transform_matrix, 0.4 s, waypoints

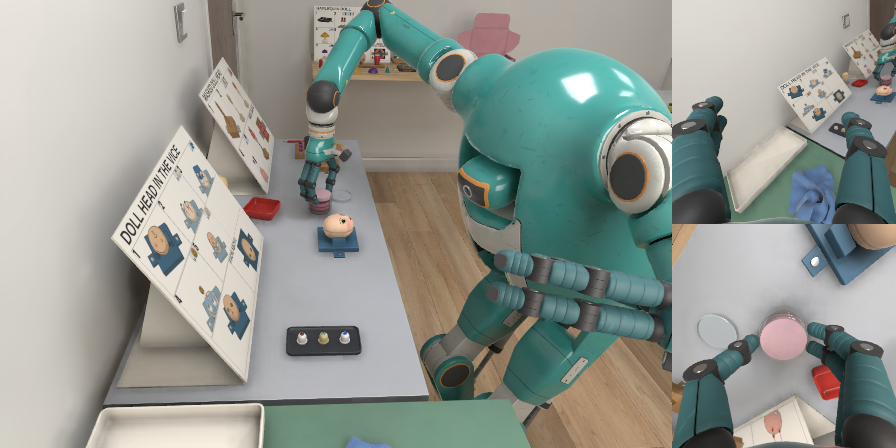R 335 -368 805, 1 0 -100, 81 58 1, 52, tips 0 -36 145, 12 33 147, -12 32 146. L 413 411 1118, 62 -79 -7, -73 -54 -41, 126, tips 0 75 145, 12 -74 147, -12 -74 147. Base. Camera 676 667 1346, -30 -81 -50, -94 33 3
right matrix: -0.583 0.813 0.005 0.335 0.813 0.583 0.002 -0.368 -0.002 0.005 -1.000 0.805; gripper: 0.052; thumb: 0.000 -0.036 0.145; index: 0.012 0.033 0.147; middle: -0.012 0.032 0.146
left matrix: -0.290 -0.733 0.616 0.413 -0.304 -0.539 -0.785 0.411 0.907 -0.415 -0.067 1.118; gripper: 0.126; thumb: 0.000 0.075 0.145; index: 0.012 -0.074 0.147; middle: -0.012 -0.074 0.147
base: 0.000 0.000 0.000

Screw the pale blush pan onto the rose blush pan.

right matrix: -0.428 0.904 0.007 0.335 0.904 0.428 0.001 -0.369 -0.002 0.007 -1.000 0.798; gripper: 0.038; thumb: 0.000 -0.025 0.143; index: 0.012 0.025 0.146; middle: -0.012 0.023 0.144
left matrix: -0.287 -0.733 0.617 0.413 -0.305 -0.540 -0.784 0.411 0.908 -0.413 -0.069 1.118
